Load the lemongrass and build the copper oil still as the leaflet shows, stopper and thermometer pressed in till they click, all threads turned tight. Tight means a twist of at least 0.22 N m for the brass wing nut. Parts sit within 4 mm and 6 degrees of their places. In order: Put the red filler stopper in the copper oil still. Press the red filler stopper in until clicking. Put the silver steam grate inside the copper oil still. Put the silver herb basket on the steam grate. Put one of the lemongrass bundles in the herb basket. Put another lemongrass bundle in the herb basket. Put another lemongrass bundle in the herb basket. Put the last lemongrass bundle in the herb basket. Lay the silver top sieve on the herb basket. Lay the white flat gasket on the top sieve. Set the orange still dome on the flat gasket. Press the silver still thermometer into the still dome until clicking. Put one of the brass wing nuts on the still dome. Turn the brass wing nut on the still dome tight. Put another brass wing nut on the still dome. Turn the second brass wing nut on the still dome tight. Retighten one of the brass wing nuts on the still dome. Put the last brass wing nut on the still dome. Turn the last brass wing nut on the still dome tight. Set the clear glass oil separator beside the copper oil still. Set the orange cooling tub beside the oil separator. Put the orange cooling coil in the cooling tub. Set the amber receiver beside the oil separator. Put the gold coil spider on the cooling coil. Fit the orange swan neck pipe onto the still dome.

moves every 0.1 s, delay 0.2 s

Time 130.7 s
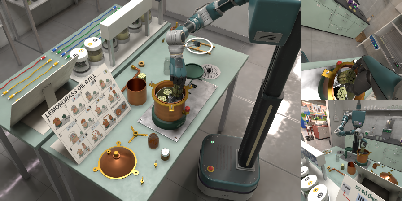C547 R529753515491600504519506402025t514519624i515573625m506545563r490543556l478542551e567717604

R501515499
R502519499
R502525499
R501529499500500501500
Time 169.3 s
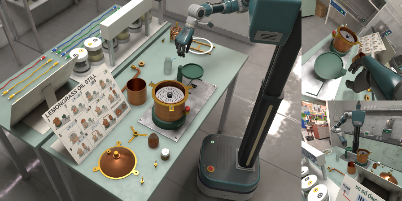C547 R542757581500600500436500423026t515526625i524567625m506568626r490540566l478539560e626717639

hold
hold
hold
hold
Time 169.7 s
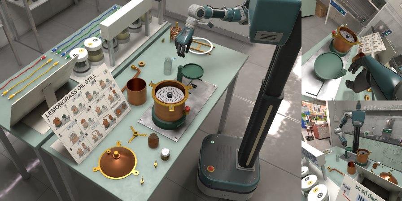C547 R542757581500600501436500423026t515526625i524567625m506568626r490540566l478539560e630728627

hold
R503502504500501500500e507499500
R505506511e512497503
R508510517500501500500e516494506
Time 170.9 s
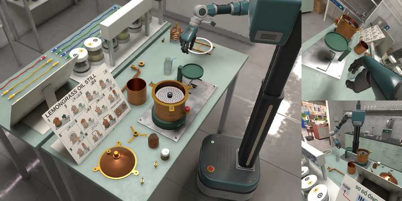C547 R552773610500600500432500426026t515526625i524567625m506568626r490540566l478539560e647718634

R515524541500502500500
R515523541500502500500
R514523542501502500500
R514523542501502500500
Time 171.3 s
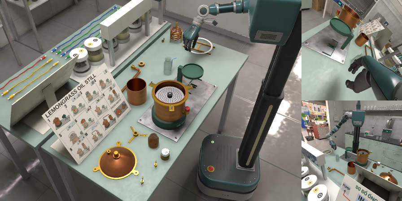C547 R558782626500600500430500428026t515526625i524567625m506568626r490540566l478539560e650715635

R514523540500502500500
R512522533
R508521524501501500500
R505518513
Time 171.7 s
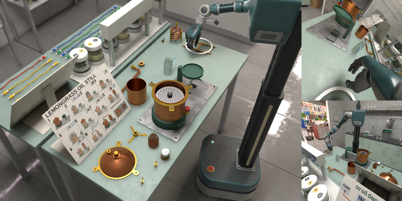C547 R564793645500600500428499430026t515526625i524567625m506568626r490540566l478539560e649716635

R502514504
R501508499
hold
hold
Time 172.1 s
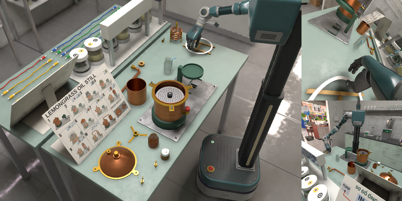C547 R566799649500600500428500431026t515526625i524567625m506568626r490540566l478539560e647718634

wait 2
R499507500500500499500
R498515501
R498518501
R500516500
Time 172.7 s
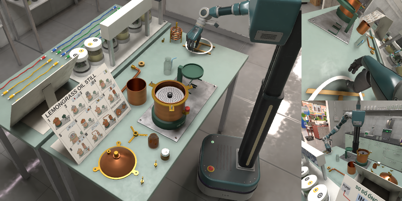C547 R565800649500600501428501431026t515526625i524567625m506568626r490540566l478539560e646718634

R501513499501500500500
R501509498
R500504498
R500501499
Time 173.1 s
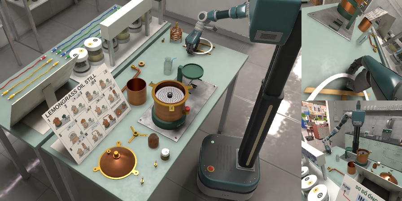C547 R565807650501600500428501431026t515526625i524567625m506568626r490540566l478539560e642721632

hold
hold
Rt500506500i500495500m500495500
hold
Rt500506500i500495500m500495500
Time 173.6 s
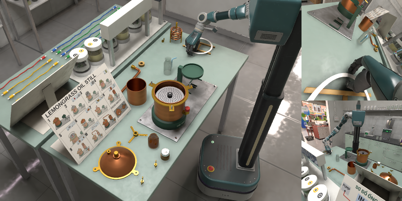C547 R565808650501600501428501431025t515526625i524567625m506567625r490540566l478539560e641722631

Rt500506500i500495500m500495500
Rt500506500i500495500m500495500
Rt500506500i500495500m500495500
Rt500507499i500495500m500495500
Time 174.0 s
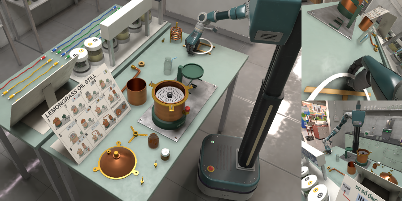C547 R565808650501600501428502431012t515533625i524560625m506560626r490540566l478539560e641722631

Rt500507499i500495500m500494500
Rt500503499i500494500m500500499
Rt500504499i500499499m500499499
Rt501508497i499498498m500497498r500500498l501500498
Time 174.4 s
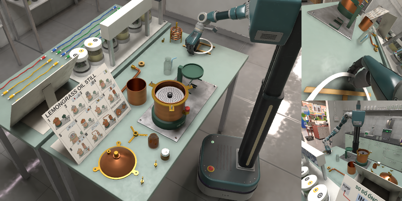C547 R565808650501600501428501431001t515538625i524554626m506554626r490540566l478539560e641722631

Rt501512496i499497498m500495498r500500497
Rt501509497r500500497l501501497
Rt500505498i499496498r500500497
Rr500500497l501500498
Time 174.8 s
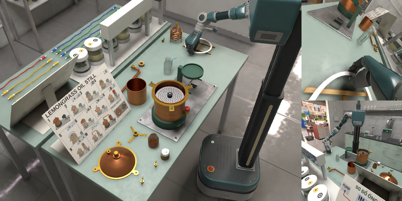C547 R565808650501600501428501431000t515543623i524553625m506552624r490540564l479539558e641722631

Rr500500497l500500498
Rr500500497l500500498
R501492500i499497499l500500498
R502480502r500501497l500501498
R505469506l500501498
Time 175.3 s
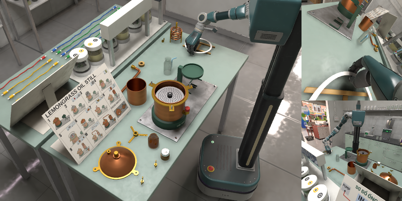C547 R565808650501600501428501431000t515543623i523553624m506552624r490540559l479540554e642722632

R508463509t501506498l500501498
R511459513t500495501i501504501m500500501r500499509l500499507
R513457518t500497501i501503501m500501501
R516460523t500502500i500499500m500499500r500500505l500499505
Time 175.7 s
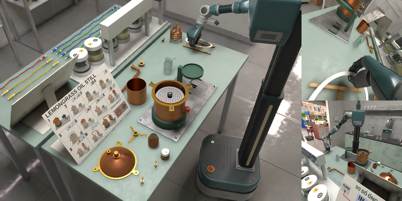C547 R567795653501600501428501431000t515543623i523553624m506552624r490541557l478541552e647717635

R519464528t501508498i499496499m500497499r500501498l500501498
R522469532m500497498r500500497l501501497
R523475534t501507498i499497499m499496498r500500497
R524481535r500500497l501501498
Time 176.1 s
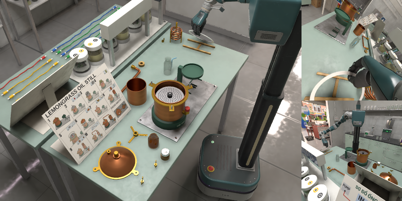C547 R574779664501600501428501431000t515543623i523553625m506552625r490540563l478540557e654707641

R524484535l500500498
R520478528m500497499r500500497l500500498
R513467517l500500498
R502464497i500497499r499501497l500501498
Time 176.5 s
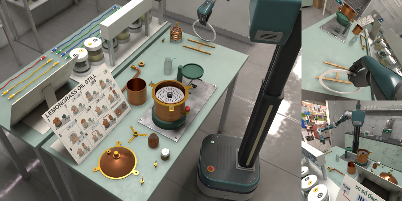C547 R585771679500600501428501431000t515544623i523553625m506552624r491540560l479541554e656701644

R490469473l500501498
R483476456500499499500e512496496
R480481450r500501499e509497497
R479483450500499500500i499497499m500496498l500500499e506499497
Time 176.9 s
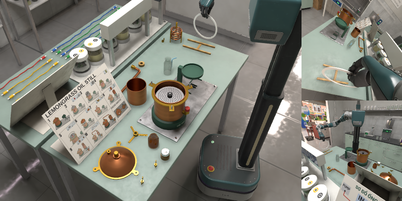C547 R583756672501600501428502430000t516544623i524553625m506552625r490541557l478542552e662696644

R479484450r500502499e502501498
R479484449499498501500e499499501
R479483449
R479483449500499500500
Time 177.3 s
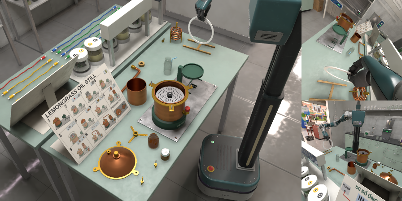C547 R574750654501600501429502429000t516544623i523553625m506551625r490542556l478542551e664695643

R479483449500499500500
R479484449
R479484449499499501500
R478483449e473486518
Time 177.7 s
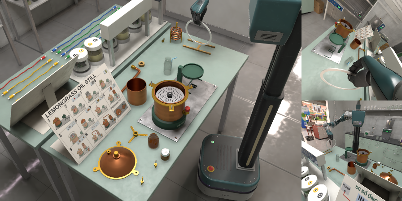C547 R564742630501600502431502428000t516544623i523553625m506551625r490543556l478542551e659693647

R478483449500498500500e466480522
R479484452e462480521
R482486457499499501500e464494511
R484487459e469523498
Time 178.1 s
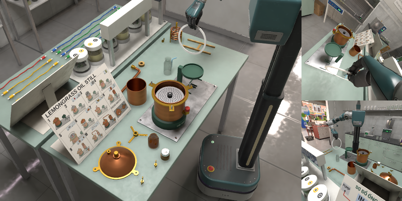C547 R556736611502600502432502426000t516544623i523553625m506551625r490543556l478542551e649688653

R482486456e464543488
R480484452500499501500e454541486
R479483450e446535483
R479483449500499500500
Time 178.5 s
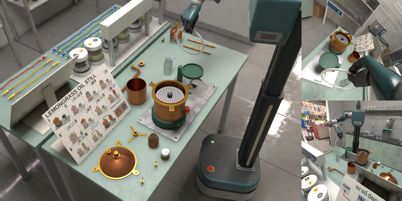C547 R548731594501600501432501426000t516544623i523553625m506551625r490543556l478542551e633695654

R480483449499498500500
R480483449
R480483449500499500500
R480483449
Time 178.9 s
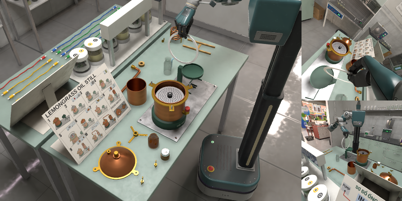C547 R538724573501600501434501425000t516544623i523553625m506551625r490543556l478542551e608709645

R480483449500499501500
R481484450500499501500
R483487454
R485491460500499500500
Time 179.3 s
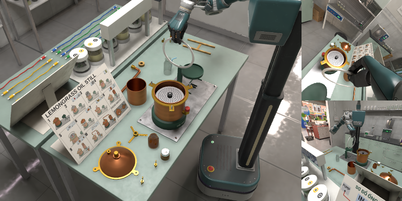C547 R528716549501600501435501424000t516544623i523553625m506551625r490543556l478542551e577713625

R490500473
R496509487
R500510496
hold
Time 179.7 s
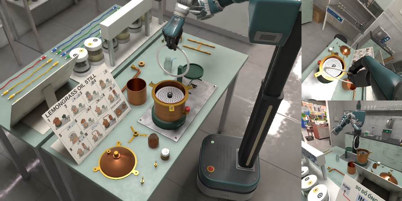C547 R523715537501600501436502423000t516544623i523553625m506551625r490543556l478542551e569713616

hold
hold
hold
hold
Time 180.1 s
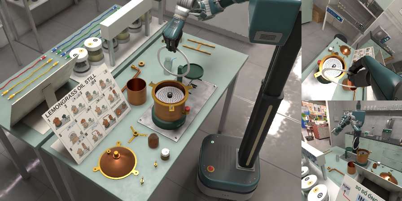C547 R523717537501600501436501423000t516544623i523553625m506551625r490543556l478542551e570714615

hold
R502499500500492501500e502500501
R503498500500484500500
R504498500500480500500
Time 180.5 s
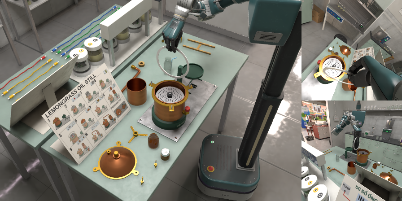C547 R523717537501600501437501422000t516544623i523553625m506551625r490543556l478542551e570714615

R504499499500481500500
R503506499500485500500
R502514497500489500500
R501518490500494500500
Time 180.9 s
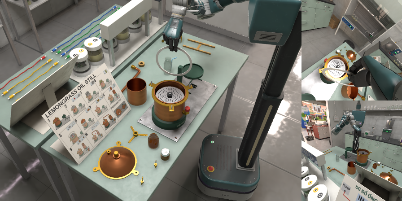C547 R524717538500600501462501407000t516544623i523553625m506551625r490543556l478542551e569712617

R498517481
R495514468
R493511459
R492513456
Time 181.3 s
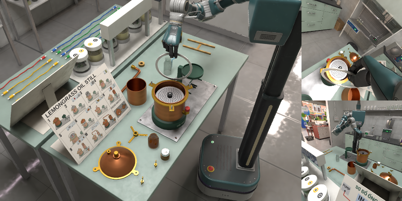C547 R523725531501600501467501406000t516544623i523553625m506551625r490543556l478542551e569715612

R492517457
R494521460
R495525463
R495530466
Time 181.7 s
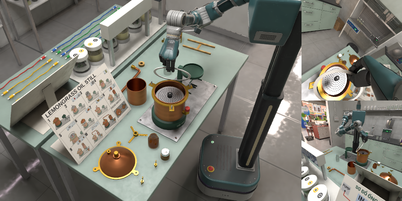C547 R519732513501600502467502406000t516544623i523553625m506551625r490543556l478542551e564717598

R495533470
R496533476
R498530482
R499522489
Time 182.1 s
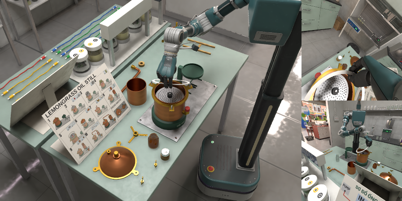C547 R516744501501600502467502406000t516544623i523553625m506551624r490543556l478542551e564719590

R500513493
R501506497
hold
hold
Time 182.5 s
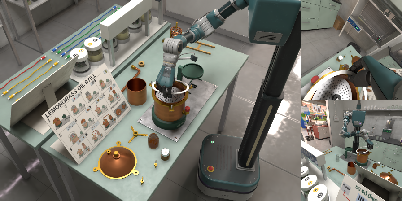C547 R515752497501600501467502406000t516544623i523553625m506551624r490543556l478542551e566721586

hold
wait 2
R500504497
R499508495t500503498i500498499m500499499r500499502l500499501
R500511494t500498500i500501500m500502500r500499504l501498505
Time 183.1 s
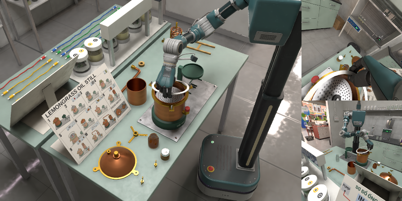C547 R515753497500600501467501406000t516544623i523553625m506551624r490543556l478542551e566721585

R500510495t500494501i500503501m500505501r500497507l501498507
R500511497i500503501r500498507l501499506
R501510499r500499505
R501508498l500500502
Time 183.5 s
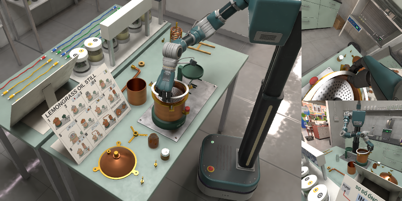C547 R515757495500600501467501406000t515540624i523555625m506555625r490540562l479539556e567722584

R500504497r500500502
R500501496
R501500498
hold
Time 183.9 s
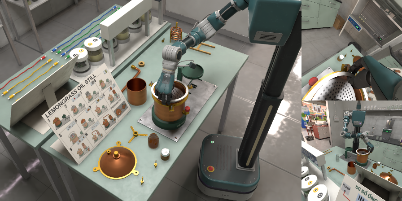C547 R515760494500600501467501406003t515538624i524556626m506556625r490540566l479539559e567723583

hold
hold
hold
hold
R501500500
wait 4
R502500498
R502500497
R502500497
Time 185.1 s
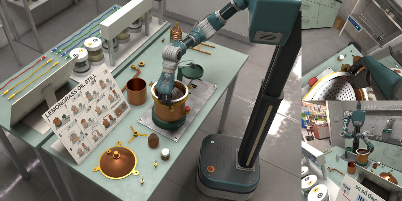C547 R515760494500600501467501406003t515538624i524556626m506556625r490540566l479539559e567723583

R501500498
hold
hold
hold
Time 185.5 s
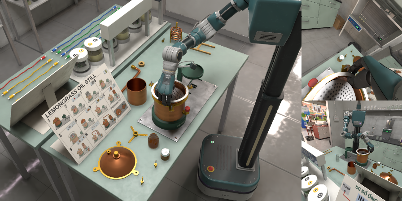C547 R515760494500600501467501406003t515538624i524556626m506556625r490540566l479539559e567723582

hold
R501500498
R501500497e496497501
hold
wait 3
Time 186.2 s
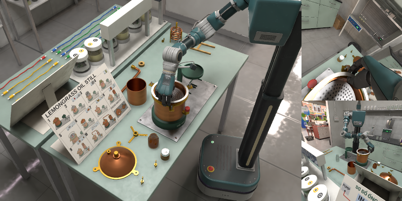C547 R515760493500600501467501406003t515538624i524556626m506556625r490540566l479539559e566722582

hold
Rt500494500i500506500m500505500
Rt500489500i500511500m500511500
hold
hold
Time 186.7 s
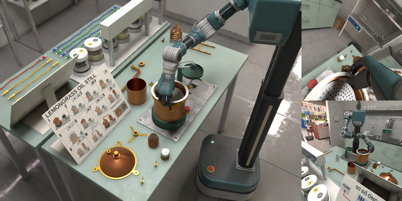C547 R515760493500600501467501406009t515535624i524559625m506559625r490540566l479539559e566722582

hold
hold
hold
hold
R501487500
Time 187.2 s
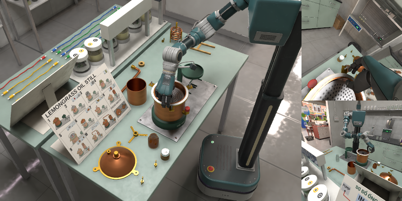C547 R515760493500600501467501406025t515527624i524567626m506567625r490540566l479539559e566722583

R501477502500502500500
R499478510500508500500
R497488519500514500500
R497494523500517500500
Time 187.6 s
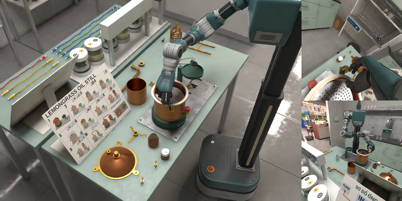C547 R515754494500600501465501406025t515527624i524567626m506567625r490540566l479539559e565721583

R497496523500518500500
R497498522500518500500
R496498522501519500500
R496498522501519500500
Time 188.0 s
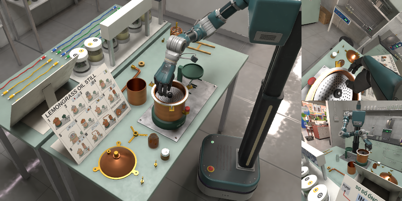C547 R513751505501600500440501420025t515527624i524567626m506567625r490540566l479539559e570724590

R496498522501518500500
R496498523500518500500
R496498523500518501500
R497498522501518501500
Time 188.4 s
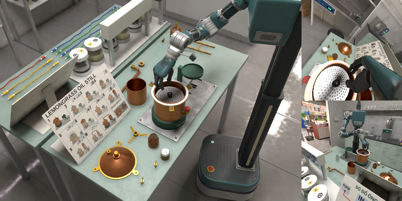C547 R511751513501600501422501437025t515527624i524567626m506567625r490540566l479539559e573726593

R497498522501518500500
R496498522501518500500
R496498522501518500500
R496498522501518500500
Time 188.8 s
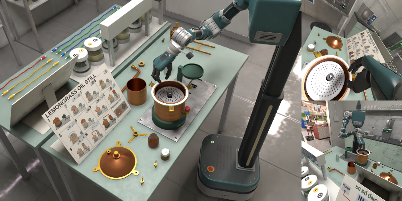C547 R509750525501600501407501463025t515527624i524567626m506567625r490540566l479539559e579729596

R496498522500518500500
R496498522500518500500
R497497522501518500500e503500502
R497497522501518500500e502500502
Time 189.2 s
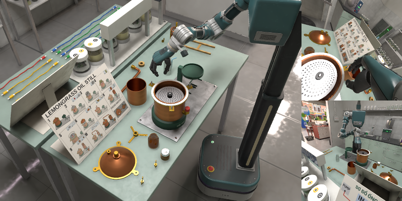C547 R508749534501600500401501486025t515527624i524567626m506567625r490540566l479539559e581731596

R496498522501518500500e502501500
R496499522501518500500e502502498
R496498520501518500500e501501498
R497498516500514500500
